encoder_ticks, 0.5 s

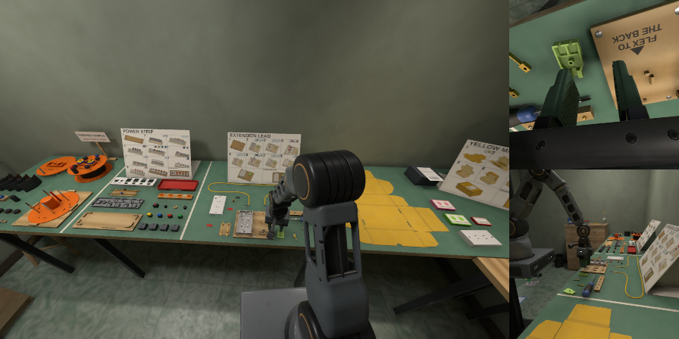R joints -7 28 124 1 28 19, 424 46 60, 0 1 -100, 23 97 0, 38. Torso joints 508. Base. Camera 24 161 745, 75 -4 -66, -6 -100 0
1968,2371,3462,2056,2361,2269,38,508,0,0,2048

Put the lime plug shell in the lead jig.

2018,2384,3476,2052,2335,2239,38,508,0,0,2048
